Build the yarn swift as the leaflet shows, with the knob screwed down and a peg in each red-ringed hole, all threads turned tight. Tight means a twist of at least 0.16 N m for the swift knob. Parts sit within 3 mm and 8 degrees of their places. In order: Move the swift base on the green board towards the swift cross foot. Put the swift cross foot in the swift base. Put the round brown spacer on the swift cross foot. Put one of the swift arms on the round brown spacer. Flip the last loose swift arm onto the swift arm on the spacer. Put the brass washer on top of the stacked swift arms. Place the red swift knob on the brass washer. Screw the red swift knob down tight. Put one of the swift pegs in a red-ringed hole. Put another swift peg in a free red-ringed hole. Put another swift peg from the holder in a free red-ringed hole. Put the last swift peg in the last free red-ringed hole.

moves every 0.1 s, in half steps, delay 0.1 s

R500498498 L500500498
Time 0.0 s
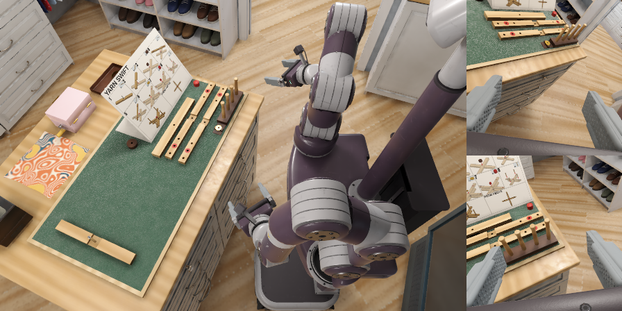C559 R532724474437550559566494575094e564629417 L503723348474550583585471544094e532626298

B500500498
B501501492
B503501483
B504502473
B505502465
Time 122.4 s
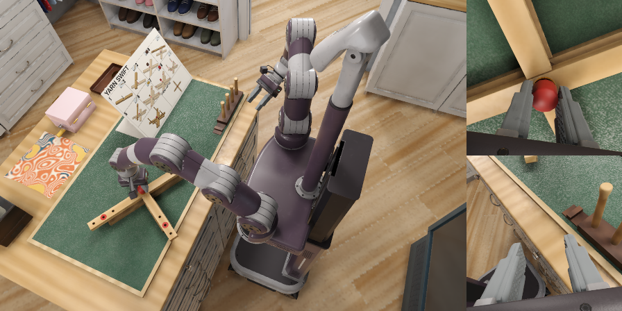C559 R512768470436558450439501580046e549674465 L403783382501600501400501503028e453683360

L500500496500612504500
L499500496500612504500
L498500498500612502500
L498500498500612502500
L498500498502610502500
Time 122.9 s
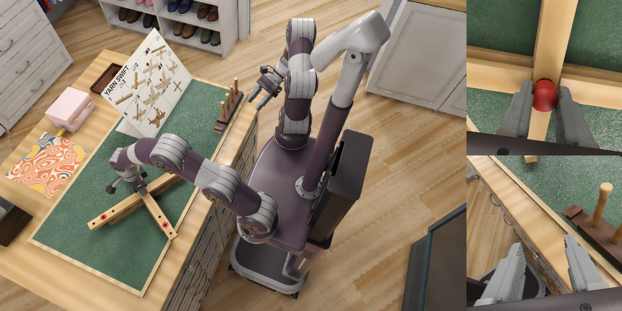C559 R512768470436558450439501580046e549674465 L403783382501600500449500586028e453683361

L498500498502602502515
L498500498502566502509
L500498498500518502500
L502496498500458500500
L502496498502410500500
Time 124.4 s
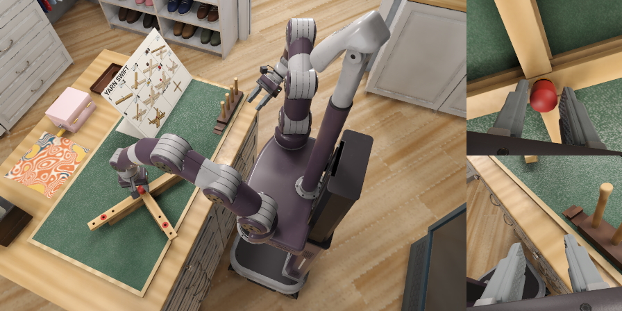C559 R512768469436558450439501580046e549674465 L403783381500600500403500475037e453683360

L502500498502384500500
L502498498500386498500
L500498498500384498500
L500498498502386500500
L500498498502386500500
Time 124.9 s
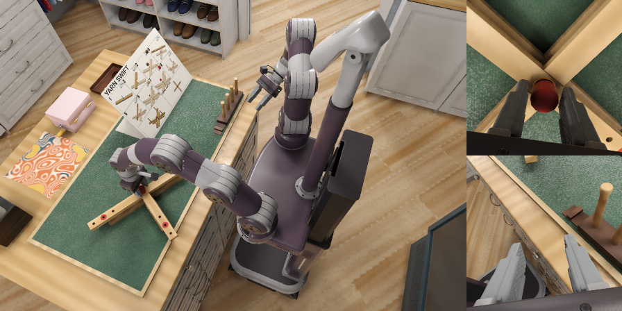C559 R512768469436558450439501580046e549674465 L403784382500600500473500404037e453683360

L502498498500386500500
L502500498500384500500
L502498498502384500500
L500498498502386500500
L500498496502384498500
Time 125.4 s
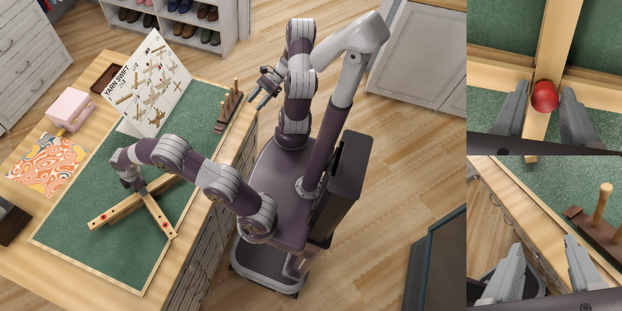C559 R512768469436558450439501580046e549674465 L403784382500600500570500428037e453683360

L502500498500384498500
L502498498500386500500
L500498498500386500500
L500498498502386500500
L502500498502386500500
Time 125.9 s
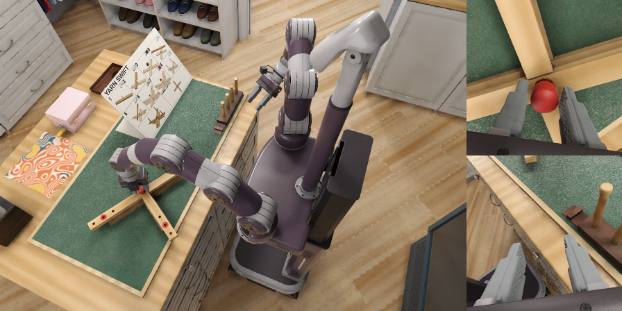C559 R512768469436558450439501580046e549674465 L403783382500600500597500525037e453683360

L502498498500392500500
L502498498500430500500
hold
L500498498500496500500
L500498498500500500463
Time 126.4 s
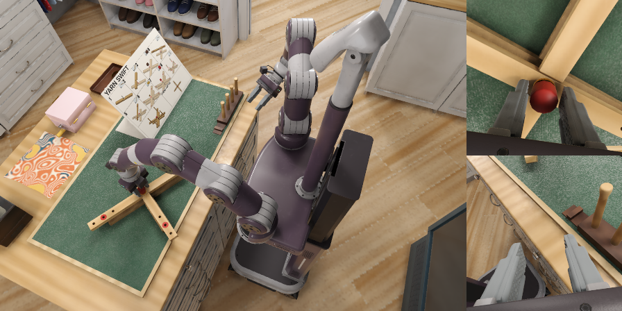C559 R512768469436558450439501580046e549674465 L403784382500600501556499583037e453683360

hold
hold
hold
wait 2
L502498496500544500500
L502498496500588500500
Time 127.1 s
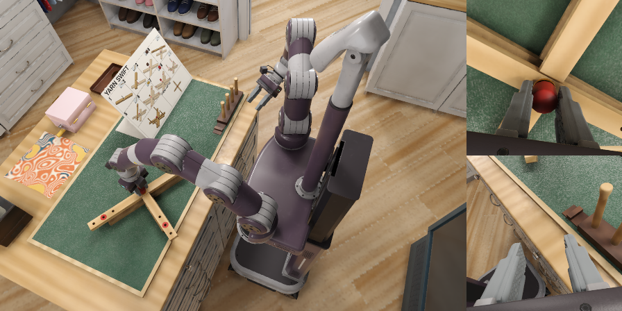C559 R512768469436558450439501580046e549674465 L403784382500600501556499583029e453683360

L502498496500606502500
L502498496500608502500
L500498496500608502500
L500498496498608500500
L500498496498606502500
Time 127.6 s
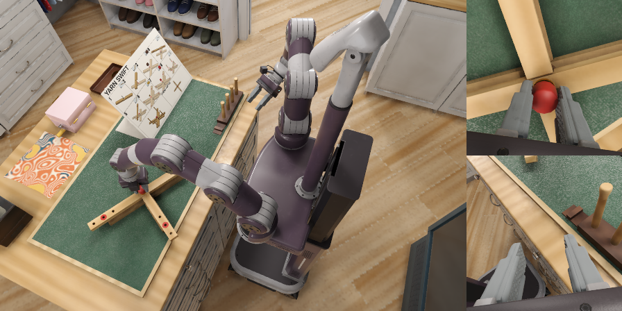C559 R512768470436558450439501580046e549674465 L403784382500600501600500508029e454683360

L500498498500606502500
L500498498500606502500
L498498498500608502500
L498498498500610502500
L498498498500606502500
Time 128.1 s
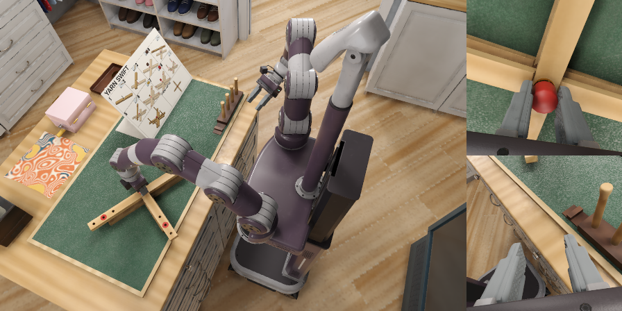C559 R512768469436558450439501580046e549674465 L403784382501600500563500422029e453683360

L498498498500608502500
L498498498500608502500
L498498498500608502500
L498498500500608502500
L498498500500608502500
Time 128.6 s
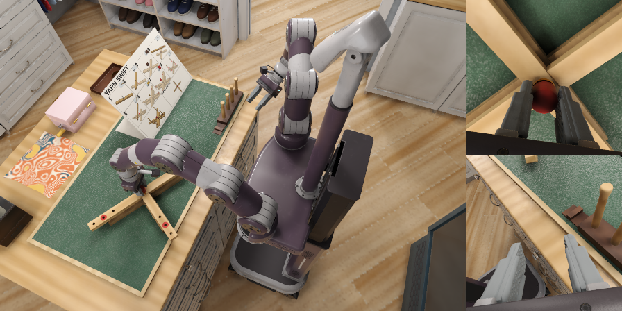C559 R512768469436558450439501580046e549674465 L403784381500600500471500404029e453684360

L500498500500608502500
L500498498500608500500
L500498500500608500500
L500498500500608502500
L502498500500608502500
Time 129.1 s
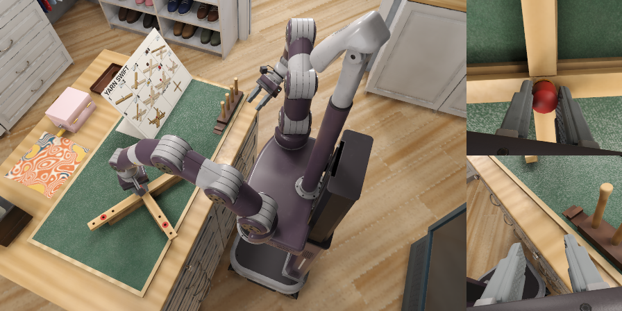C559 R512768469436558450439501580046e549674465 L403784381501600500405501470029e453684360

L502498500500608502500
L502498500500608500500
L502498498500608500500
L502500498502608500500
L502500498500606500500
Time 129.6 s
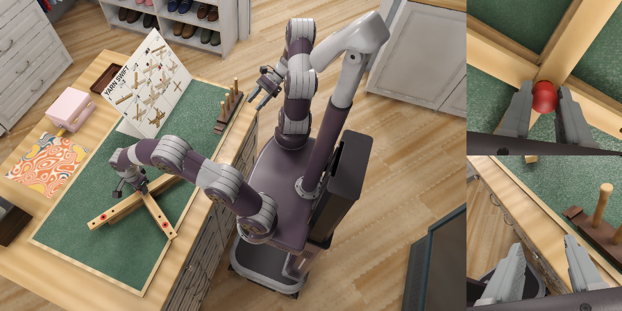C559 R512768469436558450439501580046e549674465 L403784381500600500422500563029e454684360

L502498498500606502500
L502498498502606502500
L502500498500602500514
L502498498500564500508
L502498498502518500500
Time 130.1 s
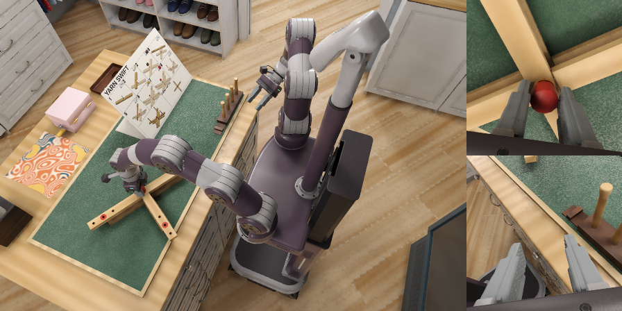C559 R512768469436558450439501580046e549674465 L403784382500600500505500600043e454684360

L500498498502458500500
L500500498502410500500
L500498498500388500500
L502498498500386500500
L502498498500384500500
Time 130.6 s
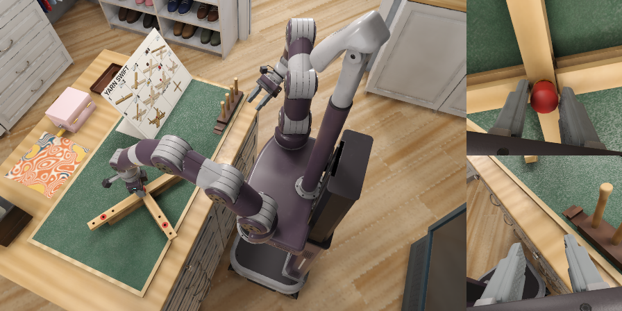C559 R512768469436558450439501580046e549674465 L403784381500600501465499594037e454684360

L502498498500384500500
L500498498502386500500
L500498498502384500500
L502500498500384498500
L502498498500384498500
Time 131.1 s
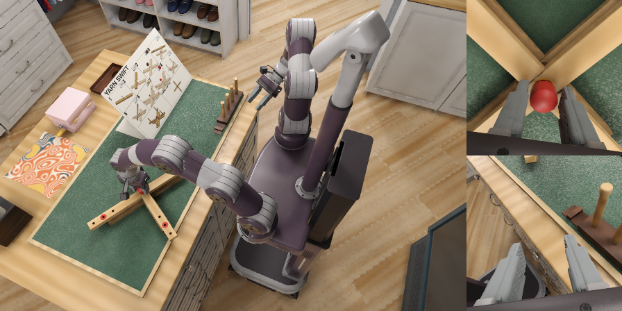C559 R512768469436558450439501580046e549674465 L403784382499600501401499517037e454684360

L502498498502386498500
L500498498502386500500
L502500496500384500500
L502500498500386500500
L502498498502386498500
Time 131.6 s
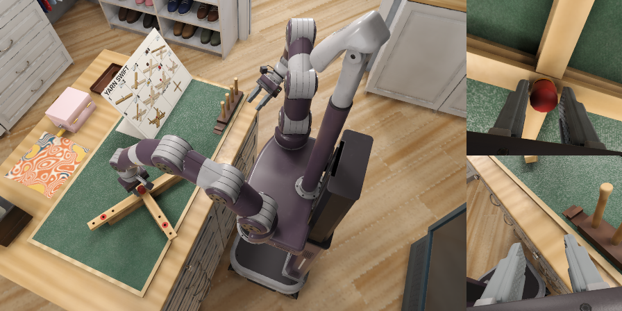C559 R512768469436558450439501580046e549674465 L403784381500600500437500423037e454684360

L500498498502384498500
L500498498500384500500
L500500498500386500500
L502498498502386500500
L502498498502384500500
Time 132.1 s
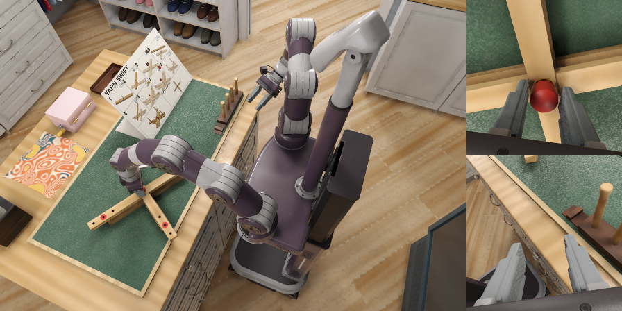C559 R512768469436558450439501580046e549674465 L403784382500600500534500406037e454684360

L500498498502384500500
L500498498502384500500
L500498498500386500500
L502498498500386498500
Re500500498 L502498498502384500500e496494501
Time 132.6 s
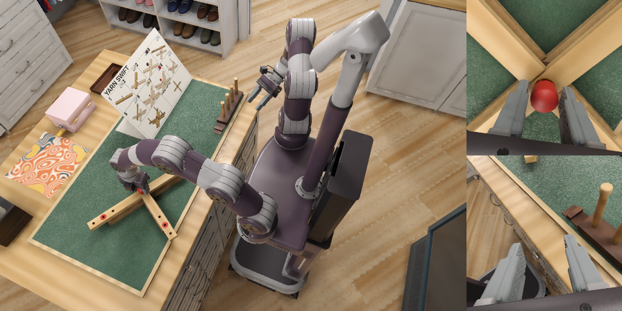C559 R512768469436558450439501580046e549674465 L403784381500600500598500483037e454684360

L502498498502384500500
L500498498500384500500
L500500498500392500500
L500498498500432500500
L502498498500474500500
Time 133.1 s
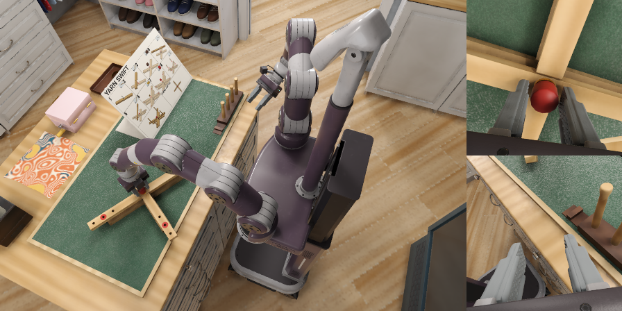C559 R512768469436558450439501580046e549674465 L403784382500600500566500575037e453684360

hold
L502498498500500500463
hold
hold
hold
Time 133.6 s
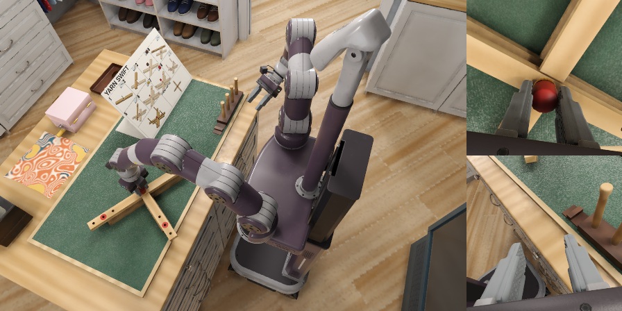C559 R512768469436558450439501580046e549674465 L403784382500600500556500583029e453684360

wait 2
L500498498500544500500
L500498498500588500500
L500500498500606502500
L500500498500606502500
L500500498500608500500
